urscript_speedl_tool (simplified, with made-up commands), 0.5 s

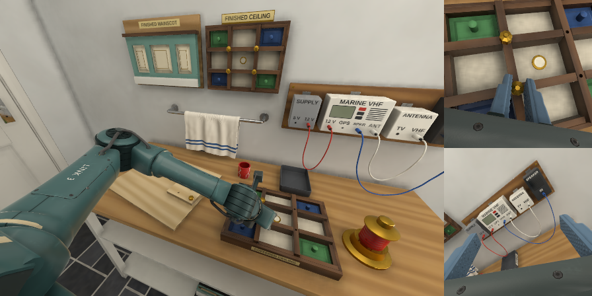R 520 94 51, 31 7 95, 86 40 -31, 110. L 122 433 333, 40 80 46, 75 0 -66, 18. Base. Head 21 30. Camera 502, 0 50 87, 100 0 0

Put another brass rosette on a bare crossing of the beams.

right: speedl(in_tool([0.000, 0.000, 0.000, 0.00, 0.00, 0.00]), a=5)
right: rq_move(0)
left: speedl(in_tool([-0.009, 0.000, 0.012, 0.00, 0.00, 0.00]), a=5)
left: rq_move(255)
set_base([0.000, 0.000, 0.000])
set_head([0.00, 0.00])
